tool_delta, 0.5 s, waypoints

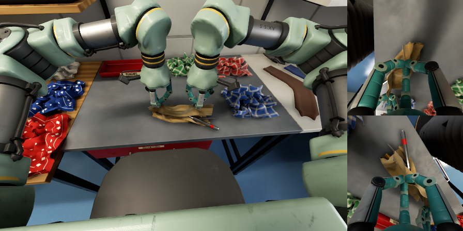R 84 332 318, 0 100 -1, -91 0 -42, 0, tips 0 -7 142, 7 4 143, -6 1 142. L -54 334 326, -1 100 -1, -75 0 66, 0, tips 0 8 143, 5 -5 143, -6 0 142. Base. Head -5 51. Camera 1207, 0 78 62, 100 0 0

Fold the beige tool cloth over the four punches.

R436469482500499496521t500518488i473485477m525488479 L450544482499499492521t500481487i476516479m525511480 B500500500
